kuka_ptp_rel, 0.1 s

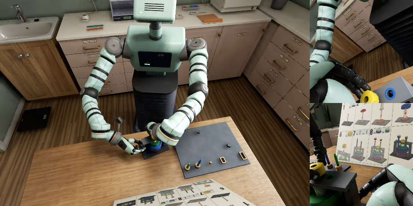R joints 62 36 -32 78 114 -64 36, 607 -29 61, -37 73 -57, 89 45 0, 4, tips 14 27 104, 13 51 105, 5 38 53. L joints 96 19 -37 40 151 -143 -36, 583 21 120, 0 0 -100, 72 69 0, 22, tips 12 -21 104, 21 -56 106, 6 -55 105. Torso joints 148. Base. Camera 939 41 772, -64 -3 -77, -6 100 1

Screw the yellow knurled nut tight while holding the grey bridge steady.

R: GRIP(0.0)
L: PTP_REL {A1 -4.03, A2 2.23, A3 2.41, A4 8.77, A5 -7.97, A6 7.98, A7 7.89}
L: GRIP(26.4)
L: SET_thumb({thumb_x 0.0, thumb_y 1.5, thumb_z 0.0})
L: SET_index({index_x -0.4, index_y -1.9, index_z 0.0})
L: SET_middle({middle_x 0.0, middle_y -1.3, middle_z 0.1})
